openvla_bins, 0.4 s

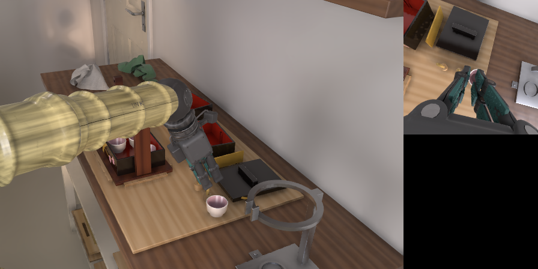R 15 96 956, 34 71 62, 46 45 -77, 14. Base. Camera 1517, 4 -87 -49

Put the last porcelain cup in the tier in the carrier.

135 143 141 129 129 127 32 128 128 128
